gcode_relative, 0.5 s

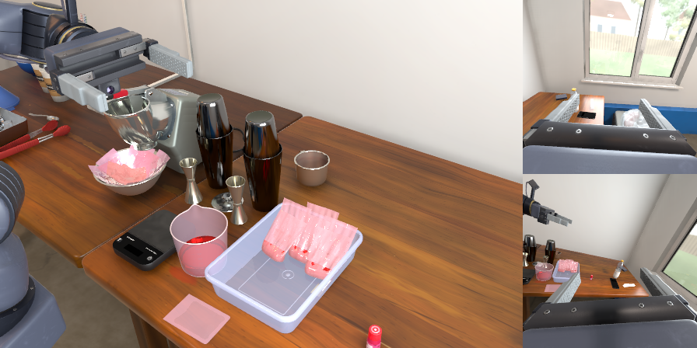R 399 -28 444, 31 95 -7, 87 -26 41, 110. L 282 359 465, 100 -5 -7, -5 -100 1, 110. Camera 732 49 683, -55 62 -56, 77 64 -4

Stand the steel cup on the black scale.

T1 G91 G1 X-0.3 Y0.3 Z28.4
T2 G91 G1 X0.8 Y0.1 Z27.9
